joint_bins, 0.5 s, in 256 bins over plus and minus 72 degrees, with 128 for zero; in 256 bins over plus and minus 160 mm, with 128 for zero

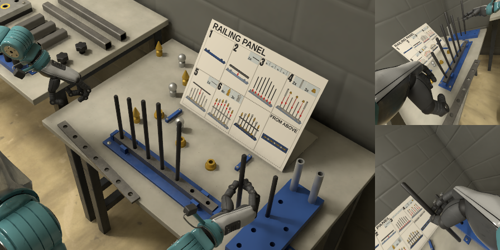R joints 8 12 30 121 45 -40 62, 548 -392 183, 82 56 -9, 57 -82 0, 6, tips 15 35 124, 24 56 125, 6 57 125. L joints 105 63 -93 126 83 -50 36, 456 148 171, -15 -21 -97, -82 58 0, 23, tips 17 -20 107, 16 -74 108, 6 -43 74. Torso joints 217. Base. Camera -44 -760 1117, 51 47 -73, 67 -74 0

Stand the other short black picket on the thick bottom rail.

123 127 108 136 137 127 121 0 128 128 128 128 128 128 128 128 128 128 128 128 128 128 128 128 62 128 128 128 128 128 128 128 128 128 128 128 128 128
